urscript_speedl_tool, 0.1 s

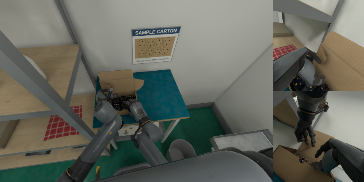R -53 604 350, -50 57 65, -20 -81 56, 4, tips 17 32 123, 25 61 125, 6 44 75, -13 40 67. L -148 562 405, 40 61 69, 91 -16 -38, 26, tips 17 -16 123, 26 -74 125, 6 -44 75, -13 -40 67. Base. Head -12 53. Camera 1497, 0 80 60, 100 0 0

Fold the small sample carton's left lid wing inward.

speedl(in_tool([0.000, 0.000, 0.000, 0.00, 0.00, 0.00]), a=5) # right
rq_move(207) # right
set_thumb([0.000, 0.000, 0.000]) # right
set_index([0.000, 0.000, 0.000]) # right
set_middle([0.000, 0.000, 0.000]) # right
set_ring([0.000, 0.000, 0.000]) # right
speedl(in_tool([-0.078, 0.069, -0.087, 0.00, 0.00, 0.00]), a=5) # left
rq_move(182) # left
set_thumb([0.000, 0.000, 0.000]) # left
set_index([0.000, 0.000, 0.000]) # left
set_middle([0.000, 0.000, 0.000]) # left
set_ring([0.000, 0.000, 0.000]) # left
set_base([0.000, 0.000, 0.00])
set_head([0.00, 0.00])
